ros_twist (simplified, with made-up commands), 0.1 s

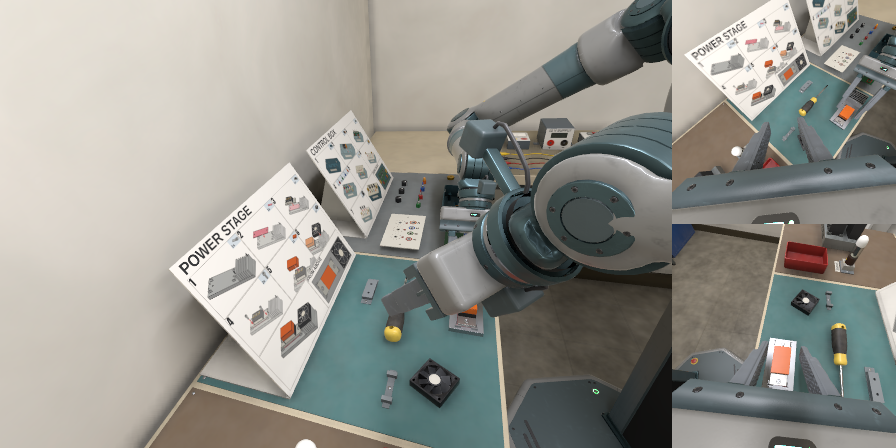R 463 -22 67, 20 59 -79, 94 -33 0, 58. L 613 176 263, 32 -56 -76, -87 -50 0, 51. Camera 679 486 556, 5 -86 -51, -99 1 -10

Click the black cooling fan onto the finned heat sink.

right_twist: {linear: {x: 0.120, y: 0.175, z: 0.031}, angular: {x: -0.04, y: -0.02, z: -0.64}}
right_gripper: {position: 0.063}
left_twist: {linear: {x: 0.000, y: 0.000, z: 0.000}, angular: {x: 0.00, y: 0.00, z: 0.00}}
left_gripper: {position: 0.051}
